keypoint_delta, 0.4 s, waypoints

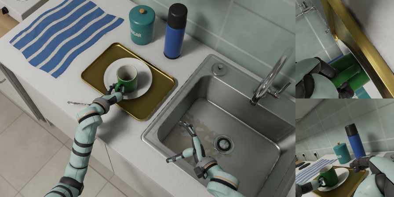R 92 894 327, -87 38 31, 32 -3 95, 81, tips 13 -24 96, 17 103 96, 4 103 98. L -118 1025 600, -17 35 92, -98 -2 -18, 0, tips 11 -46 94, 17 -38 99, 4 -43 94. Camera 1088, 1 88 47, 100 -2 0

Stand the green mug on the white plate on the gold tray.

R500500500t500500500i500500500m500500500 L481498499508509509608506491t495536507i506471510m497468513
